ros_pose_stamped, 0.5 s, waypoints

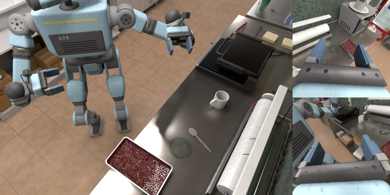R 465 -54 378, -29 95 -7, 96 29 -5, 94. L 476 491 488, 96 -1 -27, 0 -100 3, 71. Camera 1101 253 1023, -59 8 -80, 15 99 0
right_pose: {position: {x: 0.4647, y: -0.0542, z: 0.3778}, orientation: {x: -0.450, y: -0.576, z: -0.392, w: 0.558}}
right_gripper: {position: 0.0940}
left_pose: {position: {x: 0.4764, y: 0.4907, z: 0.4881}, orientation: {x: 0.796, y: 0.010, z: 0.606, w: 0.013}}
left_gripper: {position: 0.0710}

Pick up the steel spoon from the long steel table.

right_pose: {position: {x: 0.4648, y: -0.0542, z: 0.3777}, orientation: {x: -0.450, y: -0.576, z: -0.392, w: 0.558}}
left_pose: {position: {x: 0.5761, y: 0.5535, z: 0.3401}, orientation: {x: 0.888, y: 0.104, z: 0.447, w: -0.007}}
left_gripper: {position: 0.0650}
